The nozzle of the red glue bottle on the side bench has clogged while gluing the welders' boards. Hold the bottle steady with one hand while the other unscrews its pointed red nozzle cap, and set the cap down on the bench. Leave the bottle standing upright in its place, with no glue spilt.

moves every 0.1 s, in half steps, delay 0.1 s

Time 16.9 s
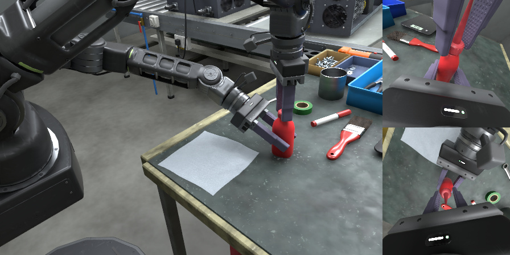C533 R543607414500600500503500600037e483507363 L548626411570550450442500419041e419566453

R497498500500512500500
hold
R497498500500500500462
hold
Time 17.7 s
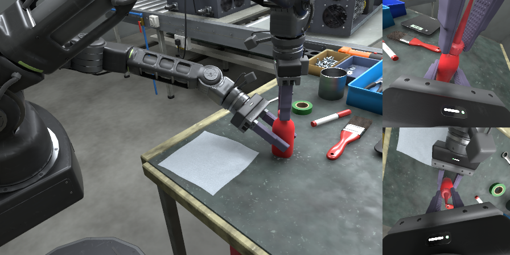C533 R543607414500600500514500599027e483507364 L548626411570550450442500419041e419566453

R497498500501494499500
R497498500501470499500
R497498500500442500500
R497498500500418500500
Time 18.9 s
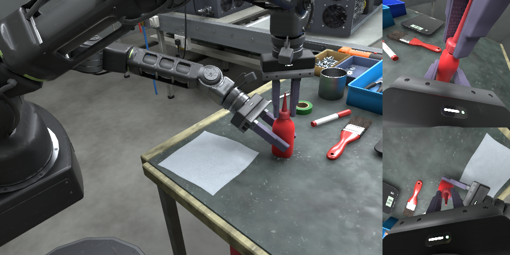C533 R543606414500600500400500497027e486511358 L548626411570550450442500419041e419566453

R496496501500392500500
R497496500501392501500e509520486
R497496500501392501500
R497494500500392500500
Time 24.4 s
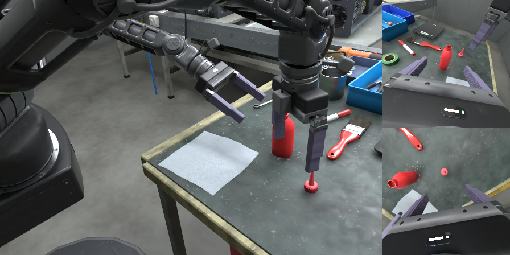C533 R539606377500600500530500404110e479505327 L527607427570550449442500419110e401545483

hold
hold
hold
hold
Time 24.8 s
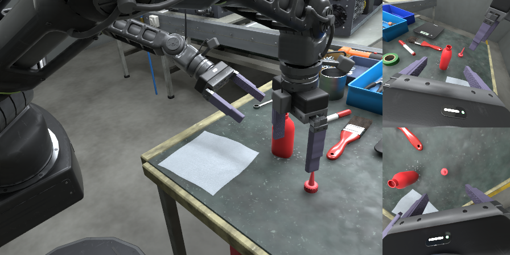C533 R539606377500600500530500404110e480505327 L526606427570550449442500419110e401545483

hold
hold
hold
hold
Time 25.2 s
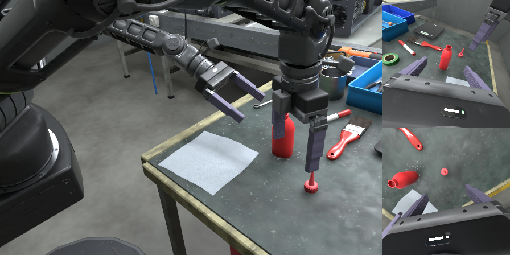C533 R539606377500600500530500404110e480505327 L526606427570550449442500419110e401545483

done
